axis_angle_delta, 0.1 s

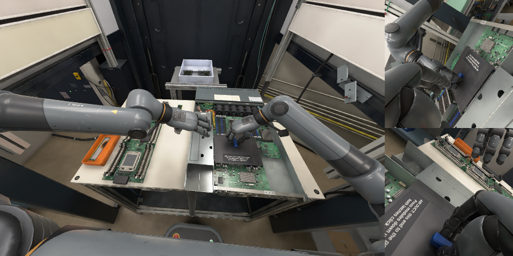R 482 -158 67, -2 3 -100, -1 100 3, 9, tips 16 34 123, 25 59 125, 6 59 124, -14 43 56. L 454 33 148, 38 -21 -90, 8 98 -19, 96, tips 17 13 122, 29 -106 123, 6 -107 125, -18 -107 121. Base. Camera 129 6 535, 67 6 -74, 8 -100 0

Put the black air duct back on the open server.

right position: 0.0 0.0 -0.5; rotation: -0.99 -0.08 0.13 0.2; gripper: 0.0; thumb: 0.1 1.4 -0.4; index: 0.0 -0.7 -0.2; middle: 0.0 -0.7 -0.3; ring: 0.0 0.0 0.0
left position: 0.0 0.0 0.0; thumb: 0.0 -0.1 0.0; index: 0.0 0.0 0.0; middle: 0.0 0.0 0.0; ring: 0.0 0.0 0.0
base: 0.0 0.0 0.0
